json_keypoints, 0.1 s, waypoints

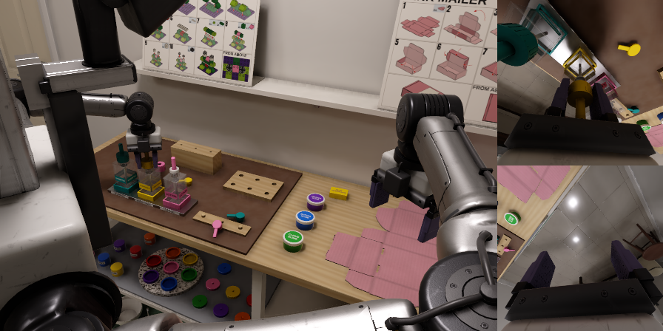R 560 -187 327, 0 0 -100, 0 -100 0, 94. L 326 519 138, 0 0 -100, 94 -35 0, 35. Base. Camera 70 -513 728, 44 74 -51, 87 -50 1
{"right": {"points": [560.3, -187.3, 446.6, 560.3, -130.3, 326.5, 560.3, -244.3, 326.6]}, "left": {"points": [326.2, 519.0, 258.3, 351.8, 509.3, 138.3, 300.4, 528.6, 138.4]}, "base": [0.0, 0.0, 0.000]}

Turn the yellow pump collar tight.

{"right": {"points": [560.2, -187.2, 447.0, 560.3, -130.3, 327.0, 560.3, -244.3, 327.1]}, "left": {"points": [326.1, 519.4, 259.0, 337.5, 497.0, 139.0, 314.4, 541.5, 139.0]}, "base": [-0.2, 0.7, -0.001]}
